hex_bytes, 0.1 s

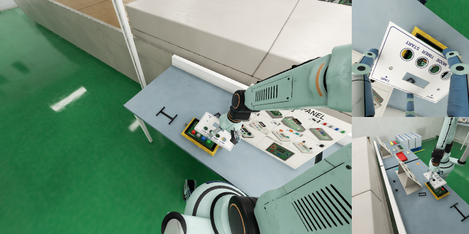R 237 554 242, 1 100 0, -80 1 60, 142, tips 0 -79 147, 70 40 146, -71 40 146. Base. Camera 1536, 0 86 51, 100 0 0

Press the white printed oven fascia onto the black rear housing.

8088718C1800800800155800800800800800800800800800800800800
